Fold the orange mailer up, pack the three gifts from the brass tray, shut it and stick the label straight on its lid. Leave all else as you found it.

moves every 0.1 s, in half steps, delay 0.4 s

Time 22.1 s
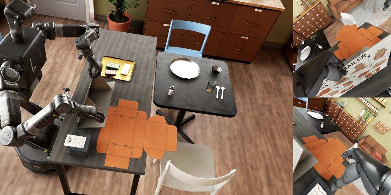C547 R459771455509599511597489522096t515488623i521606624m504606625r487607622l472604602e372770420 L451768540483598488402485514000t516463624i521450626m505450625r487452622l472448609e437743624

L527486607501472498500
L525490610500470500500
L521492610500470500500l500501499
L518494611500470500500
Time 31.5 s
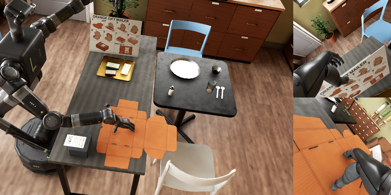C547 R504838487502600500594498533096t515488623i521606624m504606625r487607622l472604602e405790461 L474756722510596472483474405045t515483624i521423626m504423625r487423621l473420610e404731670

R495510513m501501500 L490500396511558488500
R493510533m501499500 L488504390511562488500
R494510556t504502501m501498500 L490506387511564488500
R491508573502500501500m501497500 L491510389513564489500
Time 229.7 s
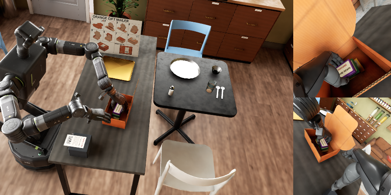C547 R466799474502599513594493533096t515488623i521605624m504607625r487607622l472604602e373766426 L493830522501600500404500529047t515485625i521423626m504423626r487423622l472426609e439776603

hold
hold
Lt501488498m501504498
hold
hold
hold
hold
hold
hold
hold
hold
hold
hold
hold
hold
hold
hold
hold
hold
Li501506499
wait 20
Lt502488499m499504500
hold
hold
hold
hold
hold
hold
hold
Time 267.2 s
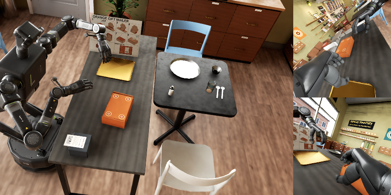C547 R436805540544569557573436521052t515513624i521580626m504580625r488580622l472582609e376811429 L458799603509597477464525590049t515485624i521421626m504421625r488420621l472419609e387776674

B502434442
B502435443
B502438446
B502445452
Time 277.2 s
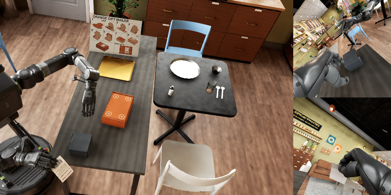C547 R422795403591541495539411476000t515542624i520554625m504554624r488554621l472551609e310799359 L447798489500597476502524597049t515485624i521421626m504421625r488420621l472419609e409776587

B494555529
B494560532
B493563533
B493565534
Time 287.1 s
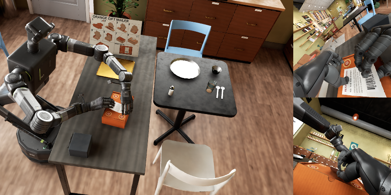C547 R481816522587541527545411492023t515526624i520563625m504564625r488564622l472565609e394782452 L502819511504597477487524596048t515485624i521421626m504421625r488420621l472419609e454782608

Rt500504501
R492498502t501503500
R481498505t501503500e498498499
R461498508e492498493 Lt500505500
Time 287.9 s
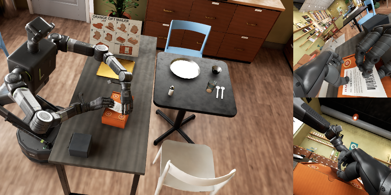C547 R480816523587541526545411492022t514528625i521564626m504564625r488564621l472567609e393782452 L502819511503597477487524596049t517485625i521421626m504421625r488420621l472419609e454782608

Rt499499500
Lt494504500
Lt493504500
hold
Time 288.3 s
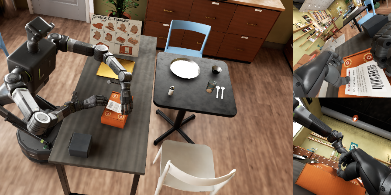C547 R470816525587541527545411492019t516530625i521564626m504564625r488564621l472567609e391783450 L501819511503597477487524596049t518485625i521421626m504421625r488420621l472419609e454782608

R497498496499502502500 L503514504t492504499
R491500488496510511500
R484500475494518522500 L503512502t492504499
R477500467491522532500e487462490 Lt491503500
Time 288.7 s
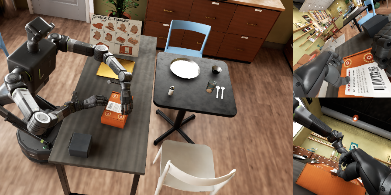C547 R470816525587541527545411492020t515530624i521564626m504564625r488564621l472567609e391783450 L501819511503597477487524596049t518485625i521421626m504421625r488420621l472419609e454782608

R477502459488526537500e490454494 L503510502
R478504458488528537500e493456496 L503510502498502499500
R488512461489526533500e499468502 L503510502
R505520471492518523500e506482506 L504510500t494502500
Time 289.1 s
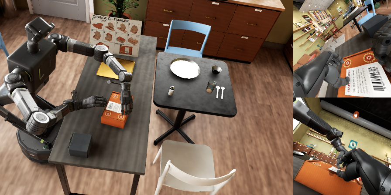C547 R468816522585548521551415490020t515530624i521564626m504564625r488564621l472567609e389781448 L501819511503597477487523596050t517486624i521421626m504421625r488420621l472419609e454782608

R517526482495510513500
R511530492 L502510501
R504528500 L502510501t496500500
R498528503 L503508499
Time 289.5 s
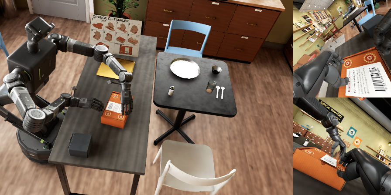C547 R464819511571571500570430484020t515530624i521564626m504564625r488564621l472567609e388771448 L502819510503597477487524596050t513486624i521421626m504421625r488420621l472419609e454782606

R499524502 Lt497500500
Lt498499500
Ri499498499m501497500 Lt500499501
Ri499497499m501496500 Lt501499501
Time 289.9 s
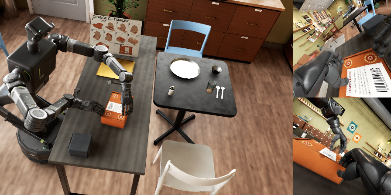C547 R466825510568573497572432483020t515530624i521564626m504565625r488565621l472567609e389774448 L502819510503597477487524596051t512487624i521421626m504421625r488420621l472419609e454782606

Rr500498500 Lt502499501
Ri500496499m500495500 L495510502t502498500
Rr500497500 L479510504t503498500
Ri500496499m500494500 L464510507
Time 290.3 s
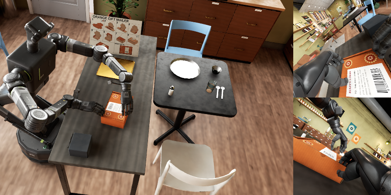C547 R465825510569572496570431484022t515530624i521566626m504567625r488566622l472567609e390775448 L502818510503597476488524596050t511487625i521421626m504421625r488420621l472419609e453782605

Ri500496499r500497499 L456510510t506500500
Ri500495499m501493501 L455510511t506503500
L456508512t506504500e504496539
Rm501493500 L457508510t505506501e501494535
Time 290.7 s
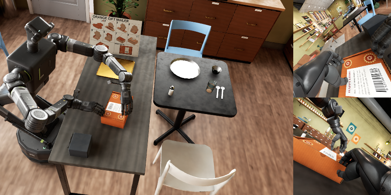C547 R466825510570572496570431484022t515530624i521566626m504567625r487566622l472567609e390775448 L501819510504597476488524596048t510484624i521421626m504421625r488420621l472419609e454783607

Rm500493500 L456508510t505506501e500494532
L453508510t504507501
Rm500493499 L452510512
L460510514t503507500
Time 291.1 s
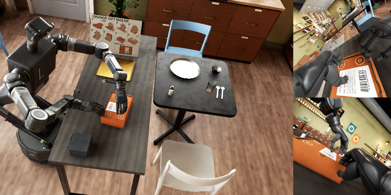C547 R466825510570572496570431484020t515530624i521564625m504566626r487565622l472567609e390775448 L491819512504597476488524596045t514481624i521421626m504421625r488420621l472419609e455782617

Ri499496499m500492499 L481510521
L498510529t502508500
Rm500492499 L505508532t501508501
L512508527t499509501
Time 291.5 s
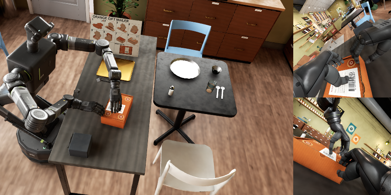C547 R466825510570572496570431484020t515530624i521564625m504565626r487565621l472567609e390775449 L482819514504597476488524596046t516483624i521421626m504421625r488420621l472419609e455780623

Rm501492498 L527506513t497509501
R500522500m501491498 L541506500t496509501
L549506495t494508500
Ri500497499m500491498 L550508493t493505500e503506470
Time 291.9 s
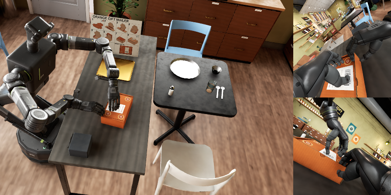C547 R466825510570571496570431484020t515530624i520564625m504565626r487564621l472567609e390775449 L481820519503597476488524596047t519483624i521421626m504421625r488420621l472419609e454781628

L550508493t492503500
L549508491t492501500
Ri501496499m500490497 L549508491t492500499
L541508489t493498499
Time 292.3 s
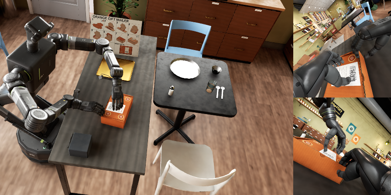C547 R466825510570571496570430484020t515530624i520564625m504565626r487564621l472567609e390775448 L489819519503597476488524596053t520489625i521421626m504421625r488420621l472419609e455782623

L521508482t494497499
Ri500497500r501499500 L505508475t495497500
Rm501490498 L496508470t497495500
Ri499497500 L494508469t499494500
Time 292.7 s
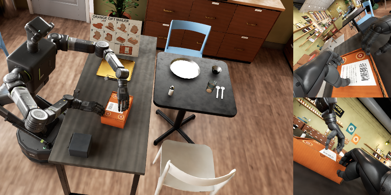C547 R466825510570571496570430484020t515530624i521564625m504566626r487564621l472567609e390775448 L498818517503597477487524596054t515490625i521421626m504421625r488420621l472419609e455783616

Rm501489497r500499500 L493508468t501494500
Ri499497499 L494508467t504491500
L494508467t505492500
L487506474t505494500
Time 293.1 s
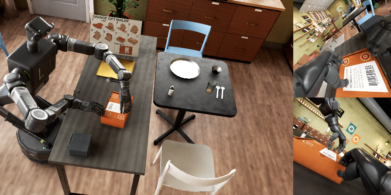C547 R466825510570571496570431484020t515530624i522564626m504565625r488564622l472567609e390775448 L499818512503597477488524596054t509490624i521421626m504421625r488420621l472419609e454782610

Rm500489497 L470508488t506494500e501496510
L461508501
Rr499500500 L455506511t505499501
Rm501489498 L452506512t504502501
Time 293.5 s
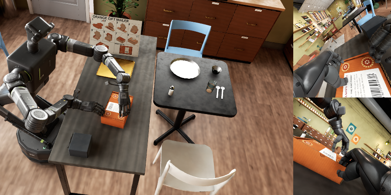C547 R466825510570571496570431484020t515530624i521564626m504565625r488564622l472567609e390775448 L498819507503597477488524596051t510487624i521421626m504421625r488420621l472419609e454782605

L452506512t503504501
Rm501488498 L455506511t502506501
Rm500488497 L455508511t502507501
Ri500498499 L460508510t502508501e502490524
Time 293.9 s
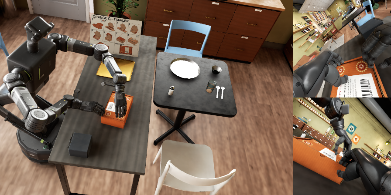C547 R466825510570571496570431484020t515530624i521564625m504565625r488564622l472567609e390775449 L491819506503597476488524596043t515479623i521421626m504421625r488420621l472419609e454781610

L475508507t501509501
Lt501509501
Lt501510501
Rr501500499 Lt501510501
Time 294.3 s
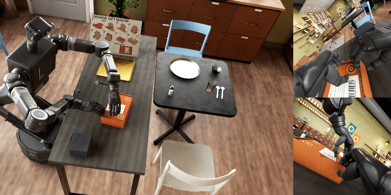C547 R466825509570571496570430484020t515530624i521564625m504565626r487565622l472567609e390775448 L482820508504597476488524596043t516480624i521421626m504421625r488420621l472419609e455780616

R499518502e495512497 L499504502t501510500
R499506502e473544487 L499492502t501511500e494520499
R496488503e451566482 L498474503e486526497
R496468503i500499500r500500501e441562487 L498454503498500499500t499502500e481514494
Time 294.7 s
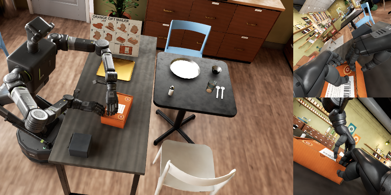C547 R466825510570571496570430484020t515530624i521564625m504565626r487565622l472567609e390775448 L479819509503597476488524596046t516482625i521421626m504421625r488420621l472419609e455779618

R495446502i500502501e442546497 L496438503t499495500e477494487
R495444502501500498500m500505501e451530505 L494444503t499493500e477490485
R497452501m500509502e462516511 L496452503e478486483
R502458501m500510502e467506514 L502460501e479480484
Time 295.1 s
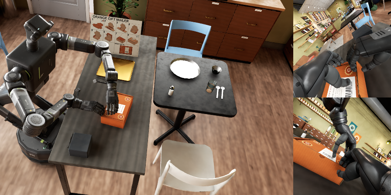C547 R466822510568573496572433484014t515530624i521562625m504555623r488565621l472567609e382785446 L479814509503597476488524596056t516492625i521421626m504421625r488420621l472419609e453781618

R502460501e471502516 L500462500e479476484
R499460502m500503501e471502518 L499460502e480476487
R498458503e470504520 L499460502e481476485
R499460502500500500500e471508523 L499460502e479476484
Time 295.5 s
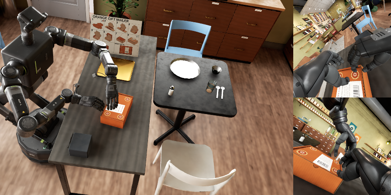C547 R465812510568573497572432483017t515530624i521564626m504560624r488564622l472567609e375789447 L479804509504597476488525596050t516486625i521421626m504421625r488420621l472419609e449779615

R499462502e470514529 L499462502e480480482
R499468502e467520534 L499470502e479484481
R499480502500500500500e467532539 L499482502e480494482
R499494502e474538534 L499494502502500501500e486504485
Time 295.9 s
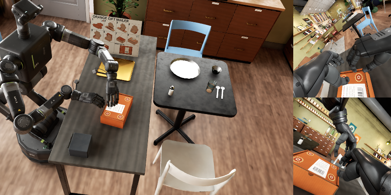C547 R466802510568573497572432483020t515530624i521564626m504565625r488564622l472567609e367789452 L479795509504597476488525596049t516486625i521421626m504421625r488420621l472419609e444772612

Re487526518
R500500500500500500500 L499500502500500500500
L499494502
hold
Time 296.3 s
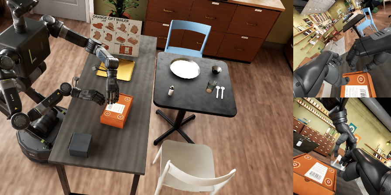C547 R466798510568574497572433483020t515530624i521564626m504565625r488564622l472567609e361795459 L479791509503597476488524596049t516486625i521421626m504421625r488420621l472419609e440771609

R493494496500502500500t500496500i500504500m500504500r500504500l500504500 L498494512500496500500t500499500i500501500r500502500l500502500
R483492477498504499500t500490500i500510500m500509500r500510500l500510500 L498492536502484505500t500494499i500504499m500501500
R469490448497508498500t500485500i500515500m500513500r500513500l500513500 L499488564502468508500t500499500i500501500m500500501
R455488422495512497500t500482500i500517500m500517500r500517500l500516500 L498484593504454514500t500494499i500504499m500502500
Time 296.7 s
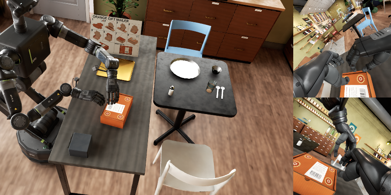C547 R466799509568574497572433483020t515530624i521564626m504565625r488564622l472567609e360796460 L479792509503597476488524596049t516486625i521421626m504421625r488420621l472419609e440771608

R444484404496516495500t500482500i500518500m500518500r500517500l500517499e425466449 L496480613505442516500t499501500i500499500
R440482398496518495500t500481500i500518500m500518500r500519500l500517497e421456449 L496480617506438517500
R441484393493518496500t500483500i500518500m500518500r500518500l500515495e417450451 L497480615506438517500
R442486394493518496500t501484499i500515499m500517500r500516500l500512494e417444456 L498482614505438519500
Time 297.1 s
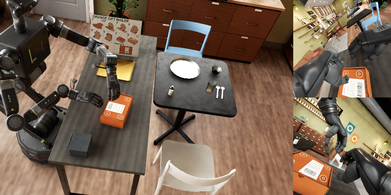C547 R460797499568573492571432481047t515516625i521578626m504578626r488578622l472580610e352794454 L479790520502598478467521592045t516482624i521424625m504422626r488422621l472421609e441773620

R443486397495516497500t500489498i500509498r500511499l500508496 L497482611505438519500
R443484397495516497500 L499480612508438518500
R441484396493518496500t500498499 L498480614508438518500
R441482396493518496500i500501500 L497478620505438519500
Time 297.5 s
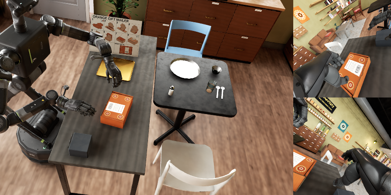C547 R449795480569570482566429476088t515496625i521600626m504598626r488598622l472598606e339786446 L479786541500598482433513573044t515483624i521423625m504423625r488422621l472421609e440773635

R443482397493518496500 L496478626505440519500
R446484403496516495500 L495478628505442516500
R453488416495514497500 L494476630504446514500
R467490440497510498500 L492474629503450511500e468468574
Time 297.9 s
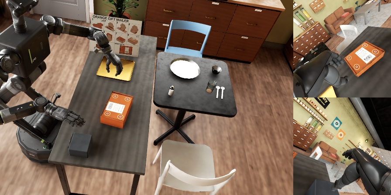C547 R437792457568568471561426471096t515488623i521605624m504606626r488607621l472604602e323772439 L479783565495599485407501536045t515483624i521423625m504423625r488422621l472421609e438771648

R480492466498508499500 L492474629501454510500e460450583
R490496485 L490472628500458509500e452454581
L488470628499460506500e445466573
L486470627500460504500e441470568
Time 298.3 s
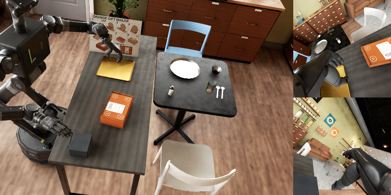C547 R426789438566565462556424468096t515488623i521606624m504606626r488607621l472604602e312751437 L478778591491598483401491496045t515483624i521423625m504423625r488422621l472421609e433767661

L487472626500460504500
L488470624500462504500
L487470626500462504500
L487472626498460503500
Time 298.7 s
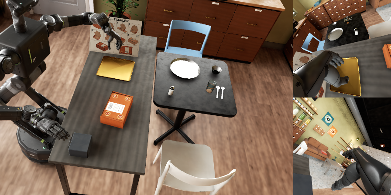C547 R424788435565564460555423466096t515488623i521606624m504606626r488607621l472604602e311746437 L475772621493598480408485463045t515483624i521423625m504423625r488422621l472421609e420757681

L490476625498462503500
L491482626498462503500
L494488630498462503500
L496494629498464503500
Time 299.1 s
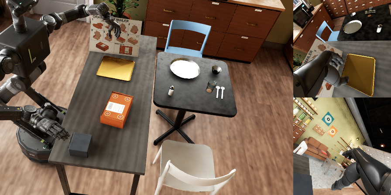C547 R424788435565564460555423466096t515488623i521606624m504606626r488607621l472604602e311747437 L473766647496597477423482439045t515483624i521423625m504423625r488422621l472421609e407751693

L497500627498466503500
L501508625498466503500
L503514626498466503500
L505518626497468501500
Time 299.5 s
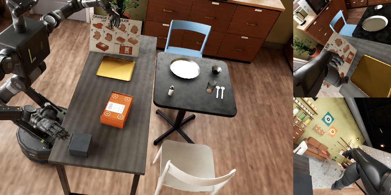C547 R424788435565564460555423466096t515488623i521606624m504606626r488607621l472604602e311747437 L472763674500597474443479421045t515483624i521423625m504423625r488422621l472421609e394744700

L505518622497468501500
L504518615497470501500
L504516599499474502500
L504512571499482502500
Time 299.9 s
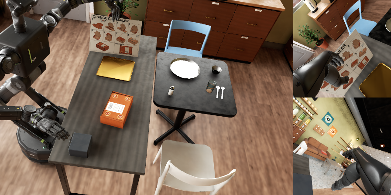C547 R424788435565564460555423466096t515488623i521606624m504606626r488607621l472604602e311747437 L473766700504596472464476410045t515483624i521423625m504423625r488422621l472421609e388740702

L504508541500488500500
hold
hold
L502498497502500501500
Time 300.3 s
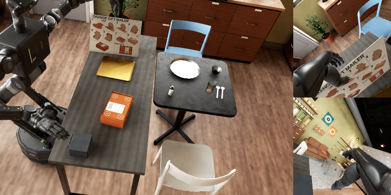C547 R424788435565564460555423466096t515488623i521606624m504606626r488607621l472604602e311747437 L473769722508595471481473406045t515483624i521423625m504423625r488422621l472421609e390742701

hold
hold
hold
hold
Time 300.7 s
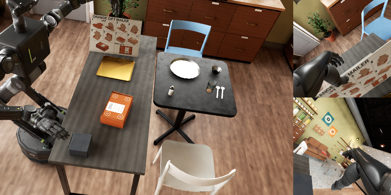C547 R424788435565564460555423466096t515488623i521606624m504606626r488607621l472604602e311747437 L474770724509595472483473405045t515483624i521423625m504423625r488422621l472421609e391742701

R502502497 L503496495
R503504495 L504496493
hold
hold
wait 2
